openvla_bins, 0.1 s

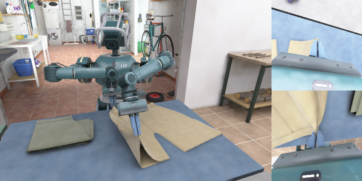R -139 90 1087, 1 92 39, -94 14 -32, 6. L 5 160 680, 19 97 -18, -94 13 -31, 3. Base. Camera 1383, 1 -92 -39

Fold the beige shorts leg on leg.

128 128 128 128 128 128 10 128 128 128 128 128 128 13 127 130 129
